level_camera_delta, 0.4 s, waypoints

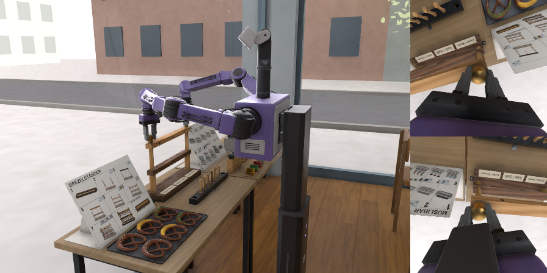R -121 455 2179, 0 100 0, -13 0 -99, 33. L -287 456 1814, 0 100 0, -80 0 -60, 33. Base. Camera 792, 0 24 97, 100 1 0

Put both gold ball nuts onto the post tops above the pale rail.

R499501500500560500496 L500501501500560500496
